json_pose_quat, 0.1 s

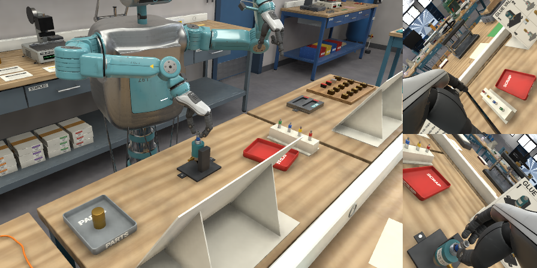R 554 -54 143, 0 0 -100, 91 42 0, 18, tips 16 31 123, 24 63 124, 6 64 124. L 449 347 338, 0 0 -100, -100 0 0, 72, tips 15 12 123, 15 -105 124, 6 -43 74. Base. Camera 1331 -608 660, -71 52 -48, 57 82 3
{"right": {"position": [0.554, -0.054, 0.143], "rotation": [0.001, -0.536, -0.844, 0.001], "gripper": 0.018, "thumb": [0.016, 0.031, 0.123], "index": [0.024, 0.063, 0.124], "middle": [0.006, 0.064, 0.124]}, "left": {"position": [0.449, 0.347, 0.338], "rotation": [0.000, 0.707, -0.707, 0.000], "gripper": 0.072, "thumb": [0.015, 0.012, 0.123], "index": [0.015, -0.105, 0.124], "middle": [0.006, -0.043, 0.074]}, "base": [0.000, 0.000, 0.000]}

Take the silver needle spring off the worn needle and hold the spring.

{"right": {"gripper": 0.024, "thumb": [0.015, 0.027, 0.124], "index": [0.024, 0.066, 0.126], "middle": [0.006, 0.067, 0.125]}, "left": {"index": [0.015, -0.106, 0.124]}}
